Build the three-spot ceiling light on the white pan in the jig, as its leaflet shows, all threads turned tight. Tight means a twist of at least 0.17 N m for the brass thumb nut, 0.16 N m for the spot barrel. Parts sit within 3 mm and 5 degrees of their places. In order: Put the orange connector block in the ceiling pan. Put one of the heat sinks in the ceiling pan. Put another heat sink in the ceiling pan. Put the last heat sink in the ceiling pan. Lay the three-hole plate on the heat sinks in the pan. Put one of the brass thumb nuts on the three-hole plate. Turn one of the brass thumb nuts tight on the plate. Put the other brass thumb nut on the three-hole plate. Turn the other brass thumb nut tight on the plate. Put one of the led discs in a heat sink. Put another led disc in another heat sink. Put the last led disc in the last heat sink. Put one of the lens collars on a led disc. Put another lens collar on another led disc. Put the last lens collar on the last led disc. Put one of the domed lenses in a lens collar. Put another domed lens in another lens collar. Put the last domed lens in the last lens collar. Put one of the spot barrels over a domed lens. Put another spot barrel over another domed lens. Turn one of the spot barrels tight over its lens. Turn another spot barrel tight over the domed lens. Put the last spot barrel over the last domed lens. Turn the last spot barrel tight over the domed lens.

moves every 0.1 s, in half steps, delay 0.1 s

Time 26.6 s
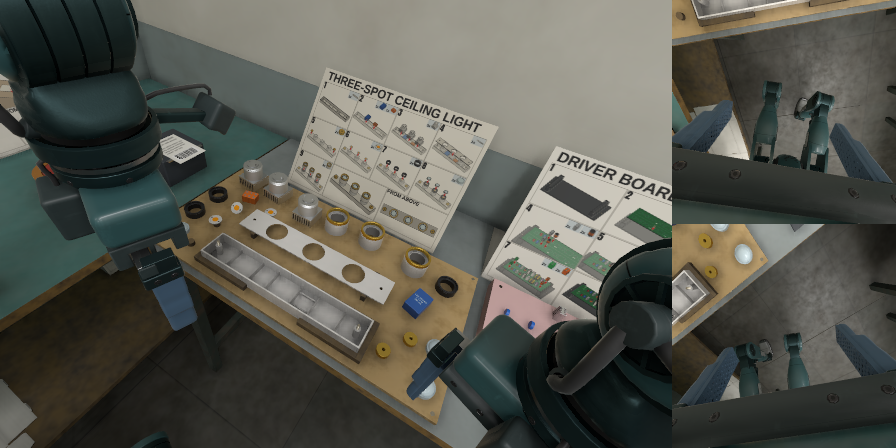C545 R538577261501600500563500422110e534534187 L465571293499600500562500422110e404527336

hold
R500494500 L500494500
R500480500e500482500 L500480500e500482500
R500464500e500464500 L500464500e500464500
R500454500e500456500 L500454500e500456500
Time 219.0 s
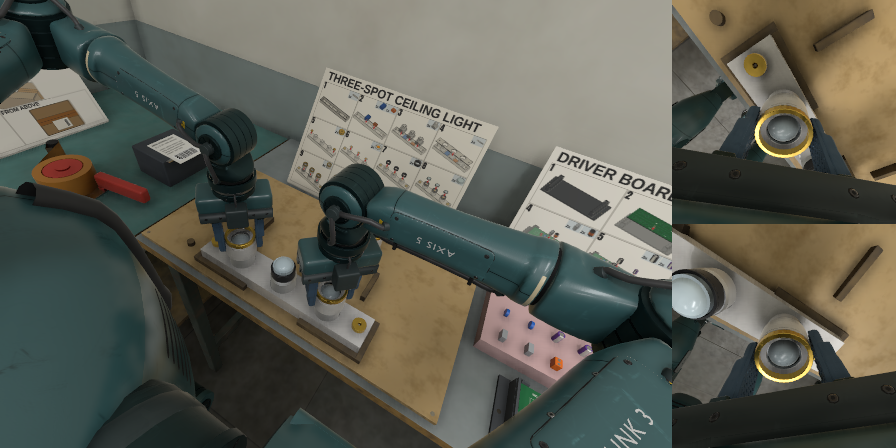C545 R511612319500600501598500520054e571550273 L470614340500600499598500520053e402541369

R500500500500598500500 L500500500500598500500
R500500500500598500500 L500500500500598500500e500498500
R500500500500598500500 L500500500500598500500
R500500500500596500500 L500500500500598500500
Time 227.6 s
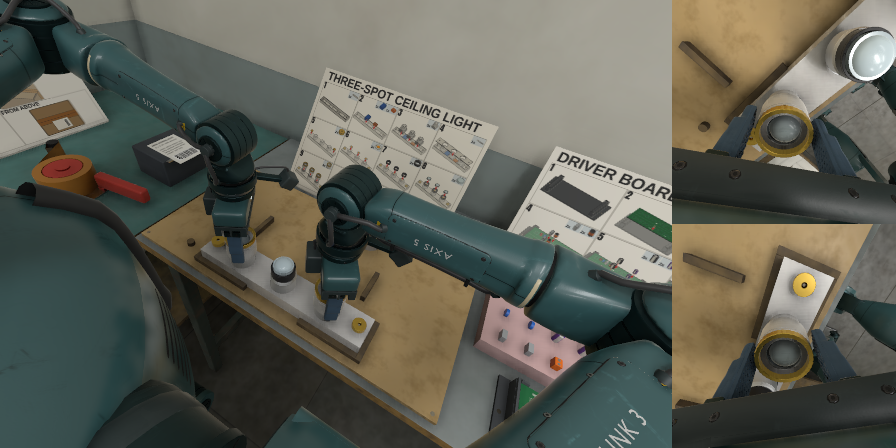C545 R511613319501600501516501401060e571552273 L470614340500600499515499401060e402543369

R500500500500402500500 L500500500500402500500
R500500500500402500500 L500500500500402500500
R500500500498404499500 L500500500500404500500e500498500
R500500500498404499500 L500500500500404500500
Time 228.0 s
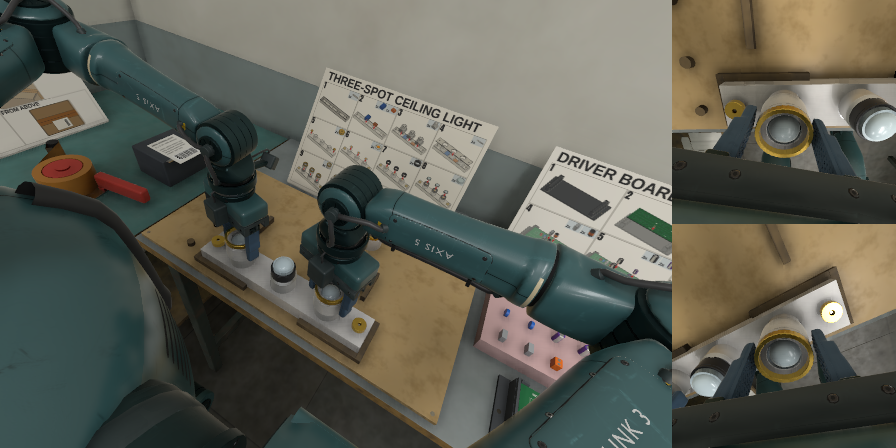C545 R511613319501600501578500438060e571551273 L470614340500600500578500437060e402543369

R500500500500404500500 L500500500500402500500e504494498
R501500498500404500500 L500500500500402500500
R501500498500402500500e501492498 L500500500500404500500
R500500500500402500500 L500500500500404500500
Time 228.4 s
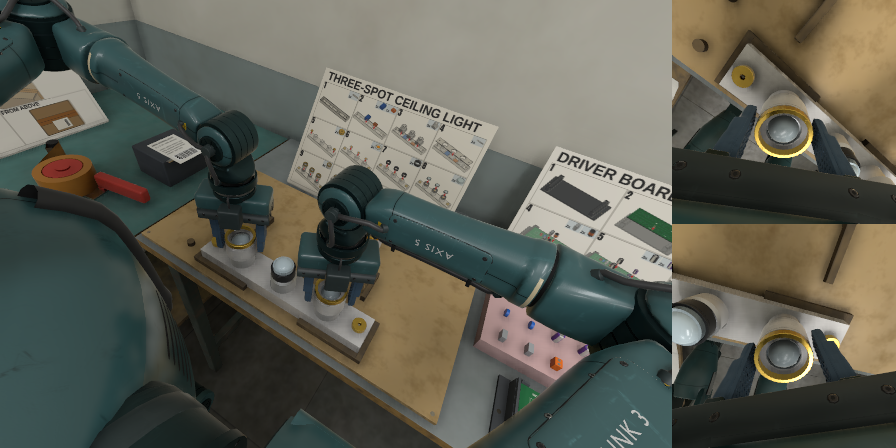C545 R512613319501600501600499507060e571551273 L470614340499600499600501507060e402542369

R499500502500404500500 L500502500501404498500
R500502500498416499491 L500502500501416498491
R500500500500484500500 L500498500498484499500
R500500500500558500500 L500498500500558500500
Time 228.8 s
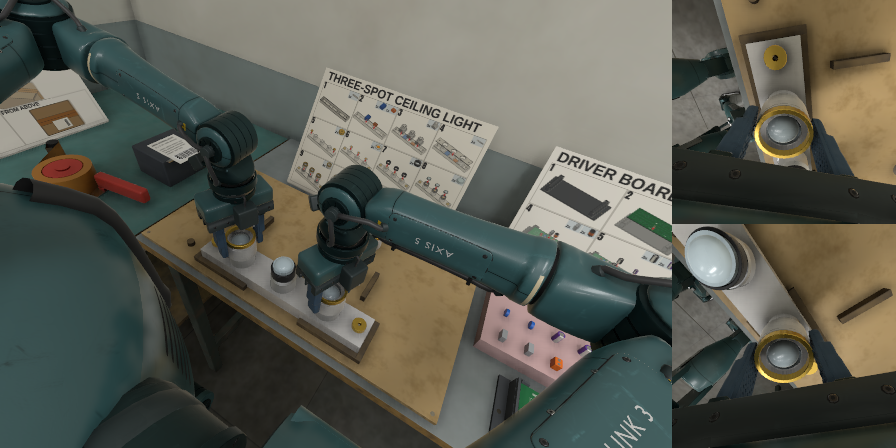C545 R512613319501600501577499564053e571550274 L470614340500600500578500563053e402541369

R500500500500592500500 L500500500500592500500e501496498
R500500500500598500500e500496500 L500500500500598500500
R500500500500598500500 L500500500500598500500
R500500500500598500500 L500500500500596500500
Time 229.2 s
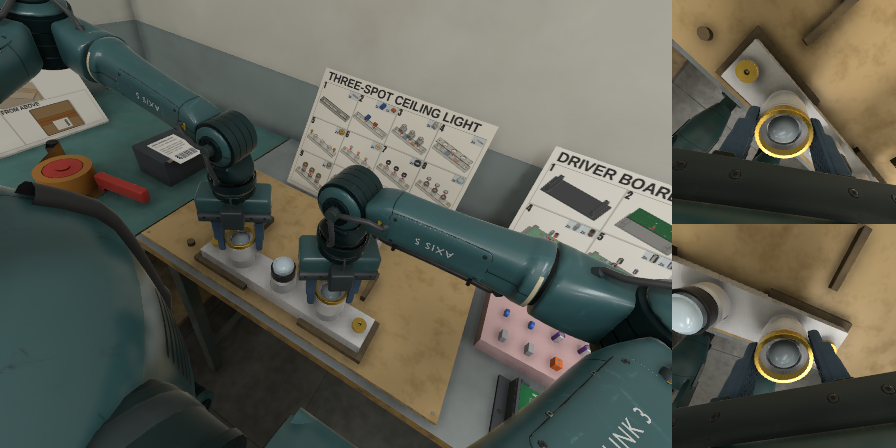C545 R512613319501600501600499501053e571551273 L470614340500600499600500500053e402541369

R500500500500596500500 L500500500500596500500
R500500500500596500500 L500500500500598500500
R500500500500596500500 L500500500500596500500
R500500500500598500500e501498498 L500500500500596500500e504498498
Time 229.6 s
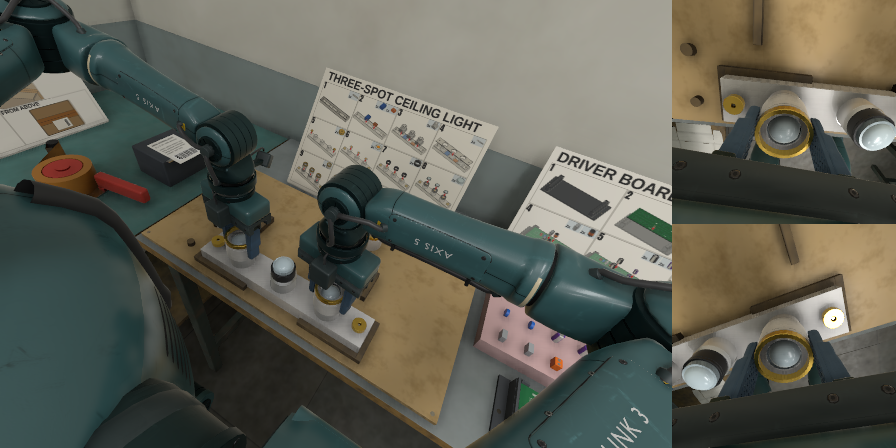C545 R511613319501600501575500434053e571551274 L470614340500600499574499433053e402542369

R500500500500598500500 L500500500500596500500
R500500500500596500500 L500500500500598500500
R500500500500596500500 L500500500500598500500
R500500500500590500500 L500500500500590500500
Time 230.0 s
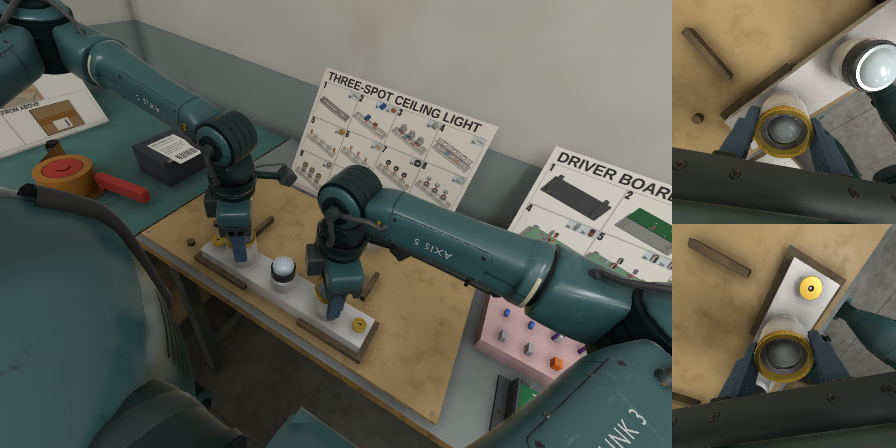C545 R511613319501600501502501400053e571552273 L470614340500600499501499400053e402543369

R500500500500556500500 L500500500500556500500
R500500500500520500500
hold
L500500500500500500500
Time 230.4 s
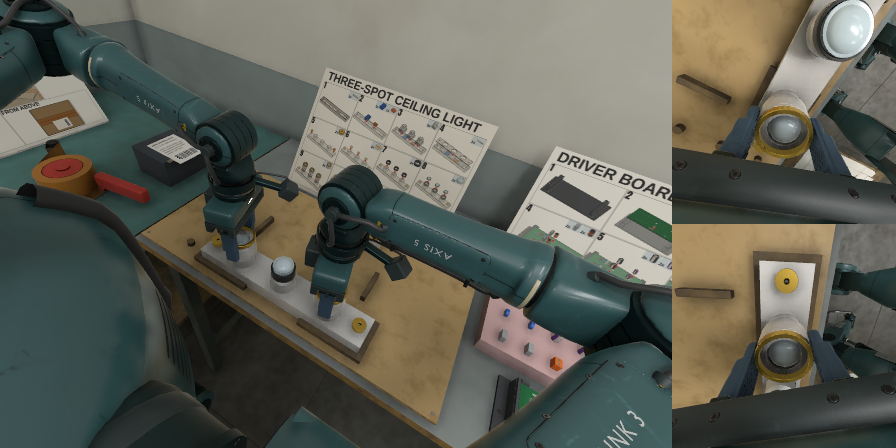C545 R511613319501600501476501403053e571552273 L470614340500600499476499403053e401544369

R500500500500492500508 L500500500500494500508e500494500
R500500500500460500500 L500500500500460500500e504490498
R500500500500424500500e499494502 L500500500500424500500
R500500500500408500500 L500500500500408500500
